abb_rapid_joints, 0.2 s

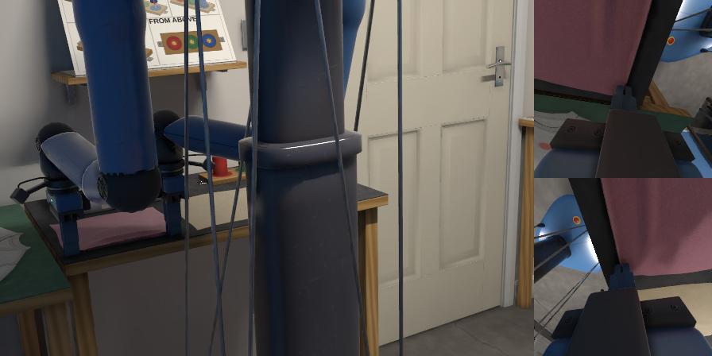R joints -42 4 96 0 -100 -47, 364 38 14, 1 0 -100, 100 -1 1, 2. L joints 8 -10 111 0 -100 -99, 372 257 14, 1 0 -100, -100 1 -1, 2. Torso joints 713. Base. Camera -941 496 474, 85 -45 -25, -48 -88 -5
T_ROB_R: MoveAbsJ [-42.0,3.7,96.4,-0.2,-99.8,-47.4], vmax, fine, tool0;
T_ROB_R: g_MoveTo 2.3;
T_ROB_L: MoveAbsJ [8.3,-10.0,110.8,0.3,-100.5,-98.7], vmax, fine, tool0;
T_ROB_L: g_MoveTo 2.3;
Set_torso [713.3];
Set_base [0.0,0.0,0.0];

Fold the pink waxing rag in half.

T_ROB_R: MoveAbsJ [-42.0,3.6,96.1,-0.1,-99.9,-47.3], vmax, fine, tool0;
T_ROB_R: g_MoveTo 0.0;
T_ROB_L: MoveAbsJ [8.3,-10.1,110.5,0.1,-100.5,-98.8], vmax, fine, tool0;
T_ROB_L: g_MoveTo 0.0;
Set_base [-0.2,0.1,0.0];
